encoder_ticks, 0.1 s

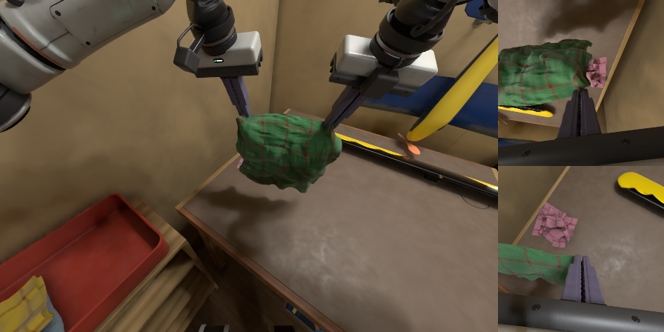R joints 118 47 -90 109 -86 89 74, 501 -193 1105, 42 4 -91, -19 -97 -12, 2. L joints 104 19 -76 83 88 -89 -131, 554 13 1104, 34 -23 -91, 30 95 -13, 3. Torso joints 335. Base. Head 0 45. Camera 151 0 1306, 71 0 -71, 0 -100 0
3388,2588,1023,3283,1064,3066,2889,2,3232,2266,1180,2992,3054,1039,561,3,335,0,0,2048,2049,2560

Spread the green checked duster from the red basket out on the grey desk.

3389,2589,1022,3286,1058,3064,2895,2,3232,2267,1179,2995,3049,1041,560,4,335,0,0,2048,2051,2560
